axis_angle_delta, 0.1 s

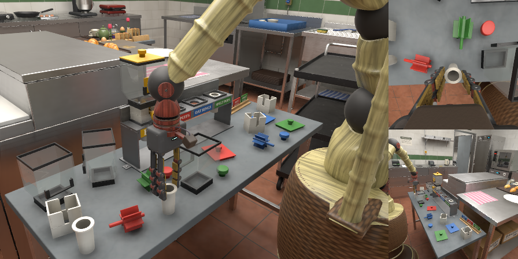R 359 397 86, 0 -1 -100, 6 -100 1, 46. Base. Camera -149 815 566, 64 -64 -43, -70 -72 3

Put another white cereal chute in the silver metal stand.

position: 0.3 -0.4 2.0; gripper: 4.3
base: 0.0 0.0 0.0
